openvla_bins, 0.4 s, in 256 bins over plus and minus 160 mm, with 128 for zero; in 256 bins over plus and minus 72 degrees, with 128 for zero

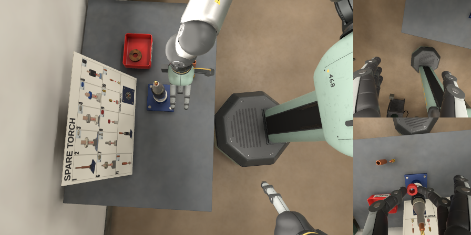R 14 -126 704, 1 13 99, -5 99 -13, 21, tips 0 -20 145, 23 90 139, 0 19 147, -23 90 139. L 234 250 504, 1 14 99, -9 -99 14, 126, tips 0 76 145, 23 -74 147, 0 -74 147, -23 -74 147. Base. Camera 880, 0 -14 -99

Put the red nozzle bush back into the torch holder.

89 127 76 128 128 129 12 128 129 128 128 125 129 128 128 128 128 127 129 128 128 128 128 128 128 255 128 128 128 128 128 128 128 128 128 128 128 128 128 128 128
